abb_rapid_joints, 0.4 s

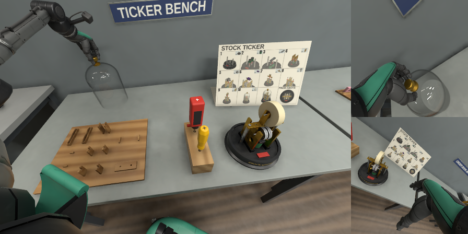R joints 27 67 21 120 83 -100 6, 417 -360 1098, 0 -1 -100, 94 35 0, 96, tips 15 -12 123, 21 106 124, 4 106 125, -13 107 122, -28 104 102. L joints 110 72 -88 54 77 -67 13, 562 657 1051, 1 0 -100, -87 -50 -1, 42, tips 15 -18 124, 21 -76 125, 4 -75 125, -13 -76 122, -28 -78 109. Torso joints 230. Base. Head 24 38. Camera 140 35 1282, 62 32 -71, 40 -92 -6
T_ROB_R: MoveAbsJ [27.4,66.6,21.0,120.0,83.2,-99.8,5.9], vmax, fine, tool0;
T_ROB_R: g_MoveTo 96.0;
T_ROB_R: Set_thumb [15.0,-12.0,123.1];
T_ROB_R: Set_index [21.1,105.7,124.2];
T_ROB_R: Set_middle [4.0,106.2,125.3];
T_ROB_R: Set_ring [-12.5,106.7,121.6];
T_ROB_R: Set_little [-28.1,104.4,102.2];
T_ROB_L: MoveAbsJ [110.0,71.5,-87.7,53.8,77.3,-66.6,12.6], vmax, fine, tool0;
T_ROB_L: g_MoveTo 42.1;
T_ROB_L: Set_thumb [14.6,-18.4,124.5];
T_ROB_L: Set_index [21.0,-75.5,125.1];
T_ROB_L: Set_middle [4.0,-75.4,125.2];
T_ROB_L: Set_ring [-12.6,-76.0,121.6];
T_ROB_L: Set_little [-28.0,-77.8,109.4];
Set_torso [230.2];
Set_base [0.0,0.0,0.0];
Set_head [23.7,38.3];

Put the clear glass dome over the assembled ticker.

T_ROB_R: Set_thumb [14.9,-11.9,123.1];
T_ROB_R: Set_index [21.1,105.6,124.3];
T_ROB_R: Set_middle [3.9,106.2,125.3];
T_ROB_R: Set_ring [-12.6,106.7,121.6];
T_ROB_L: MoveAbsJ [109.7,71.6,-87.7,53.7,77.5,-66.2,12.6], vmax, fine, tool0;
T_ROB_L: g_MoveTo 31.8;
T_ROB_L: Set_thumb [14.6,-24.4,124.5];
T_ROB_L: Set_index [21.0,-71.5,125.1];
T_ROB_L: Set_middle [4.0,-70.4,125.2];
T_ROB_L: Set_ring [-12.6,-71.0,121.6];
T_ROB_L: Set_little [-27.0,-72.8,109.4];
Set_base [0.1,0.2,0.0];
